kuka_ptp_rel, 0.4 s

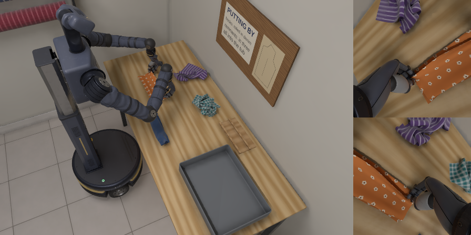R joints 40 13 -48 88 36 -104 47, 478 -52 31, -56 0 -83, 83 1 -56, 0, tips 14 53 119, 22 53 125, 4 58 126, -12 50 121, -28 52 109. L joints 41 35 -50 94 50 -96 40, 478 187 31, -56 3 -83, -83 4 56, 0, tips 15 -51 120, 23 -59 125, 4 -52 124, -12 -51 121, -27 -53 110. Torso joints 700. Base. Camera 7 -1225 1414, 27 55 -79, 90 -43 1

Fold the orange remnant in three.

R: PTP_REL {A1 0.51, A2 -0.18, A3 0.17, A4 -0.40, A5 0.18, A6 -0.22, A7 -0.20}
R: GRIP(27.5)
R: SET_thumb({thumb_x -3.7, thumb_y -45.6, thumb_z 15.2})
R: SET_index({index_x 1.0, index_y 30.2, index_z 7.7})
R: SET_middle({middle_x -1.1, middle_y 21.0, middle_z 4.7})
R: SET_ring({ring_x 0.0, ring_y 14.3, ring_z 0.0})
R: SET_little({little_x -0.1, little_y 16.5, little_z 0.4})
L: PTP_REL {A1 0.43, A2 -0.19, A3 0.08, A4 -0.29, A5 0.16, A6 -0.30, A7 -0.14}
L: GRIP(26.6)
L: SET_thumb({thumb_x -4.0, thumb_y 45.2, thumb_z 15.1})
L: SET_index({index_x 0.4, index_y -27.0, index_z 7.4})
L: SET_middle({middle_x -0.5, middle_y -20.3, middle_z 4.5})
L: SET_ring({ring_x 0.0, ring_y -14.4, ring_z 0.2})
L: SET_little({little_x -0.4, little_y -14.3, little_z 0.0})
